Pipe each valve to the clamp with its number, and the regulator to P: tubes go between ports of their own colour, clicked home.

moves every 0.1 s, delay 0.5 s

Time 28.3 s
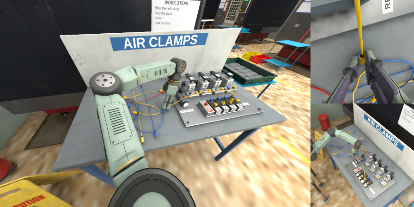C545 R518616365482596477499477403013e460554322 E496544

R500483500
R500480500
R500487500
hold
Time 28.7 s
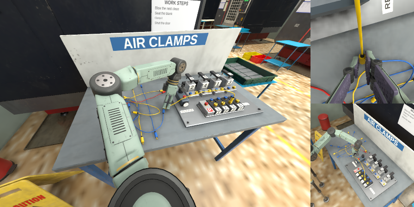C545 R518616365482596477499477403012e460554322 E496544

hold
hold
hold
hold
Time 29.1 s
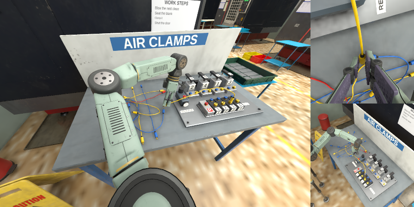C545 R518609365482596478499477403012e460551321 E496544

R502483501501500499500
R506464502503499497500
R515449504506497494500
R525443507508495491500
R537445511510494489500
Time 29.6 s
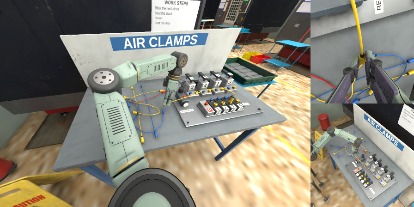C545 R518608365482596477499477403012e460550321 E496544

R547450514512492488500
R556461516513491486500
R561473518514490485500e521503510
R565482520514488483500e521513515
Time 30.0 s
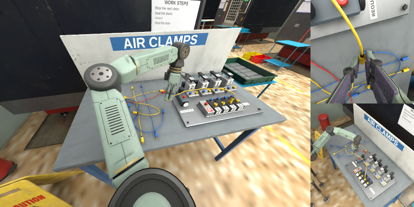C545 R521595366487597482500482402012e461545319 E496544

R567489521514487482500e521518516
R568495521513486482500e521514513
R569498521513485482500e523509510
R569501521512485482500
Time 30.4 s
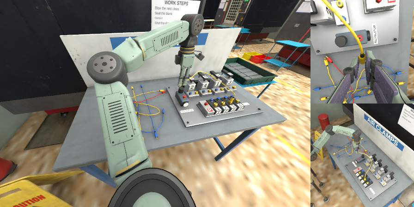C545 R540574372505600498509497400012e469537319 E496544

R570503521510485481500
R569504521509485481500
R567504521508485483500
R569504521507485484500
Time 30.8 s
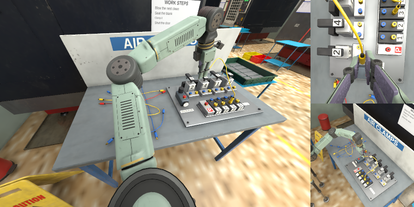C545 R568568381527594520529512405012e479542325 E496544

R569505521505486485500
R567509520504488486500
R563513519504489488500
R549521515503492491500
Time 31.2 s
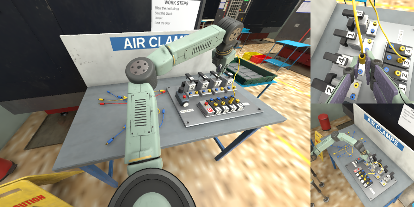C545 R597568390543581540552514416012e492545329 E496544

R532527510502495494500
R516527506502497497500
R507523503
R502514501
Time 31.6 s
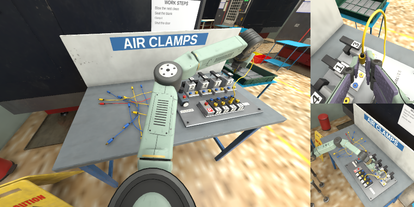C545 R626570399549568554570506429012e515549329 E496544

hold
R499501500
hold
R500502500
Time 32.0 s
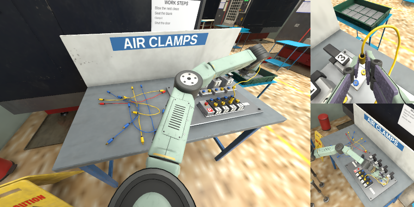C545 R641579404550562561577501436012e530556328 E496544

R500509499500500499500
R500517497501500499500
R499521497501500499500
R499521497
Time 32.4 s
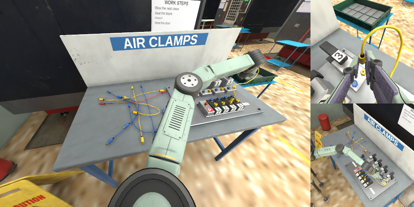C545 R642583404550562561577502436012e530557328 E496544

R499521499
R499521500
R501517501
R502514502
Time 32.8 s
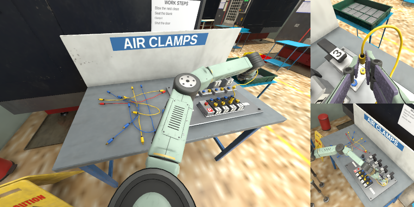C545 R642587404550561562577501436012e529559329 E496544

R503510502
R502507502
R500508501
R499511500499500501500
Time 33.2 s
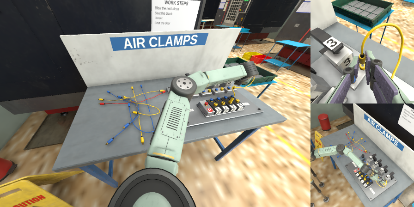C545 R641595403550560562577501436012e527562330 E496544

R500516501498500502500
R500519501497500503500
R500518500
R500516500
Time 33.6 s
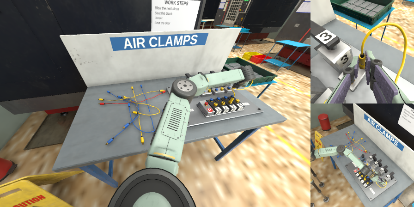C545 R642600404551560562577501436012e528565330 E496544

R500507500498500501500
R499500500499500500500
R499499500
hold
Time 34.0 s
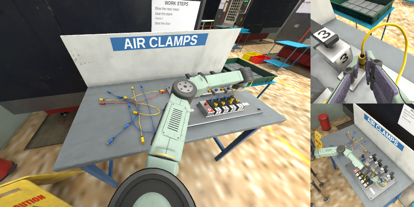C545 R642602404551560562577502436012e529566331 E496544

hold
R500499500500500500510
hold
hold
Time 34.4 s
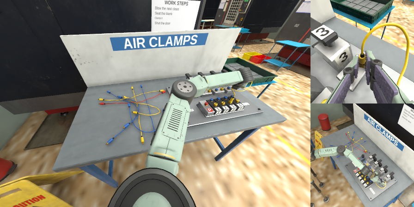C545 R642603404551561561577501436012e528566331 E496544

hold
R496494496
R489483488
R482472479
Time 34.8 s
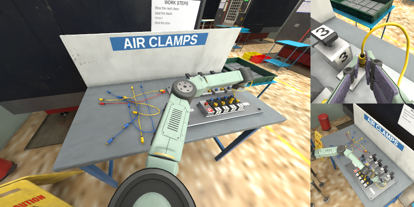C545 R642602404550561561577501436013e528566330 E496544

R476464471
R476462471
R480461476
R482456478
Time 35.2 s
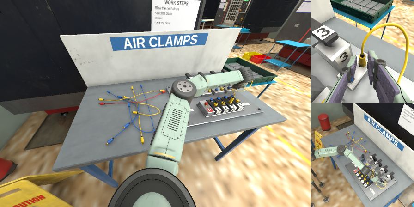C545 R641602403550561561577501436023e527565331 E496544

R479449476e479480496
R473446473501500502500e477486497
R466449473504500505500e476489497
R457464476506500508500e471497499
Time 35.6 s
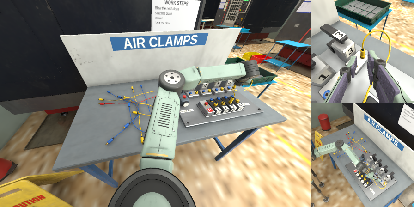C545 R633587393551560561577501436023e514555332 E496544

R444483480507500512500e461498498
R436500484507500515500e457503498
R432509486506501518500e456505496
R432515488504501521500e456501492
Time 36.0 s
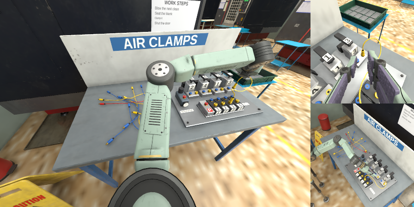C545 R623567382550561562577502436023e505547330 E496544

R432517489502502523500
R433517489500503524500
R432518489497504525500
R433519490493505526500
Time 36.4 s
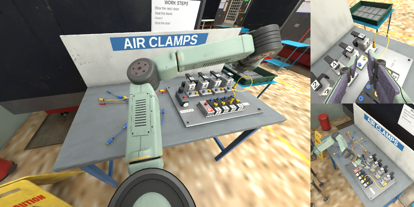C545 R601558373541561568575520437023e489546329 E496544

R434519490490506526500e469497483
R433518491487507525522
R433519491484509524500
R431520491481510524500
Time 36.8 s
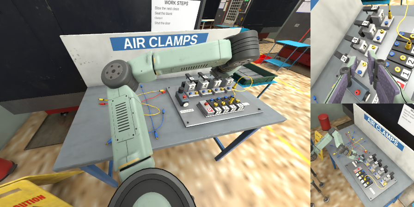C545 R573564368523568570562545436023e471545324 E496544

R433520492479511522500e477506485
R435521493477511519500e478505484
R434523493475511517500e478496478
R434523492475511515500e480497479
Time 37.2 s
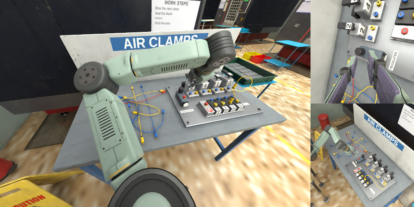C545 R545572363503580559538554425023e456543316 E496544

R436525492476511512500e483494479
R443527494478510509500e486497483
R452526495482507507500
R466525496486505505500
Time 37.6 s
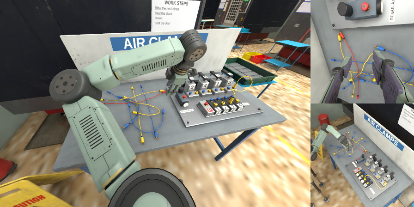C545 R516580360483592535509537407045e444545308 E496544

R478523497490504504500e497506500
R489516499494502503500e501499500
R496507499e502497500
R500502500e501498500
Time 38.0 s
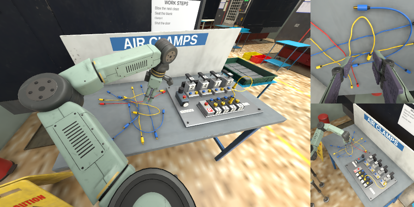C545 R489591356470595506489503401045e437544298 E496544

hold
hold
R494504500499503493477
R487509499498505486500
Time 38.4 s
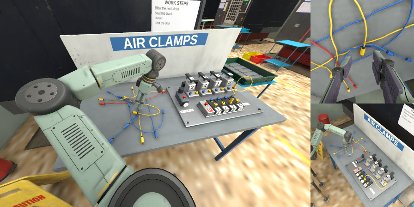C545 R479600355464593493484486402045e435546298 E496544

R483512498498506482500e476512473
R484513499500507480500e475514469
R487515498503507479500e474524468
R490518498504505480500e475533470
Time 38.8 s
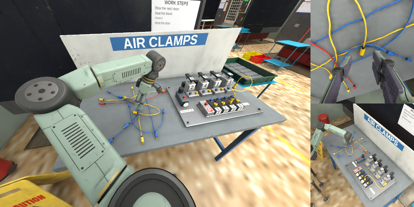C545 R479601355464593492484486402045e435545298 E496544

R493521499503503488500e484528481
R496521500502502495500
R499517500
R500512500
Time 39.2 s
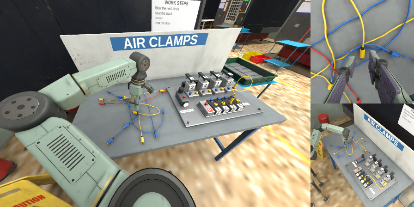C545 R473605354487599493472489404023e425551288 E496544

R500508500
R500504500500500500478
hold
hold
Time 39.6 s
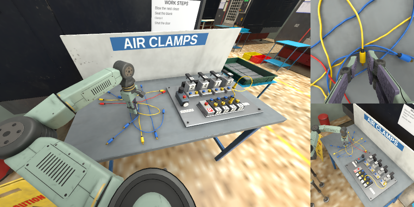C545 R470614354506600498466500406022e418563279 E496544

R500501500
hold
hold
R500500500
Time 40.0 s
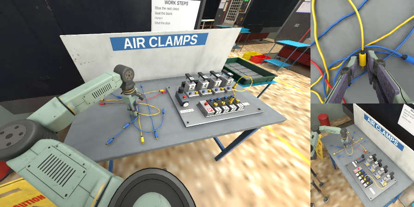C545 R469617354506600498466500406021e418565279 E496544

R500496500
R500492500
R500486500
R500484500
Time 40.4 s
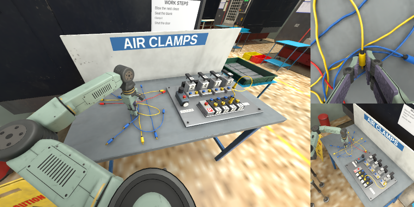C545 R469617354506600498466500406013e418565279 E496544

R500489500
hold
hold
hold
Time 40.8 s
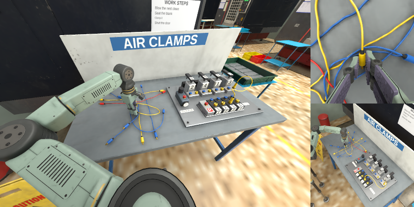C545 R469616354506600498466500406012e418564279 E496544

hold
hold
hold
R507500490500488500500
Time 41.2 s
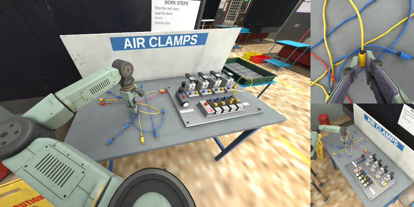C545 R469611354506600498466500406012e418562279 E496544

R513499481500476501500
R516498477499467501500
R516499477499463501500
R516500479499461501500
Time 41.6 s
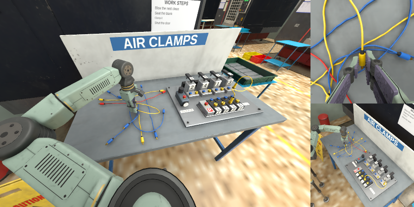C545 R469611354506600498466500406012e418562279 E496544

R515499480499461501500
R516499481499460501500
R516499481499459501500
R518500481499460501500e502494500
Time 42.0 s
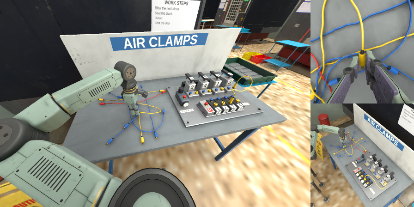C545 R474611347505600500495500400012e418558275 E496544

R519502481499461501500e502500505
R517508485499468501500e500508509
R513513488499477501500e499510509
R508515493499488500500e499510507
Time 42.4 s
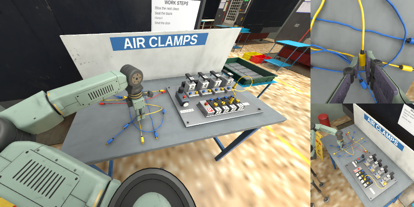C545 R481611339502600501551500414012e419550271 E496544

R504513497
R501508499
R500503499
hold
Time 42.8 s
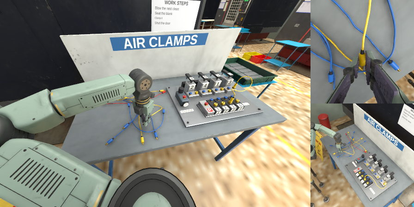C545 R488612331500600501588500452012e420549272 E496544

hold
R500500500500500500510
hold
hold
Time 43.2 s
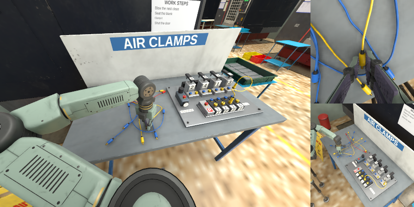C545 R491618329500600500593500462012e419552274 E496544

hold
R500497501
R500484501
R500468500
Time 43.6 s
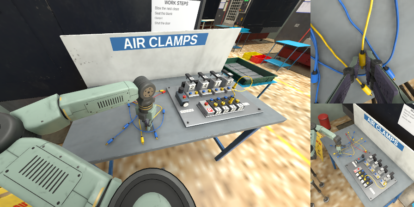C545 R491618329500600500593500462013e419552274 E496544

R500452499
R498447502
R485460511500504500500
R470480522500510500500
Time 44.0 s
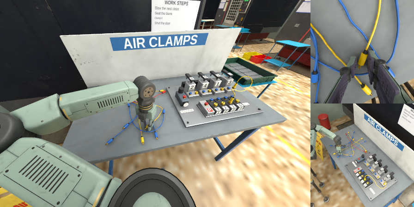C545 R491617329500600500593500462023e419552274 E496544

R456492532501517501500
R448495538501523502522
R445496540500527504500
R445497540499529506500
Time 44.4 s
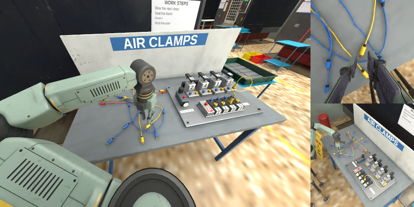C545 R490599329500600500593500462023e421544271 E496544

R445498541498531508500e506500516
R445499541497532510500e511488517
R445499542495532512500e514488523
R445500542493531512500e516494529
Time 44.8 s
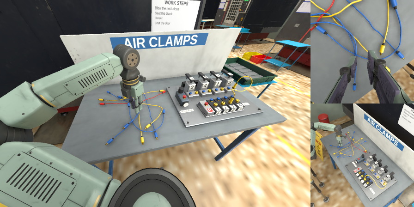C545 R474593341499600501581501442024e419549271 E496544

R446503542491529512500
R447506541490526512500
R453509537491521510500
R463513529493515508500
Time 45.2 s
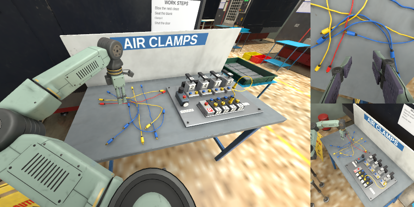C545 R450592358490600499548504413045e421550277 E496544

R474516520495511506500
R485517512497507504500
R493511506
hold
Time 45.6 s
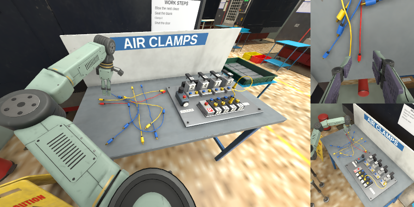C545 R427593375474596493508495400045e429549291 E496544

R500500501
hold
R499502500500501502479
R494507500498502507500
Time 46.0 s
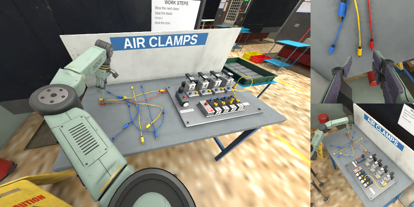C545 R415599384466593490492486401045e434552300 E496544

R488514501496504513500
R488521502494506518500
R489524501494507519500
R492524500496506513500
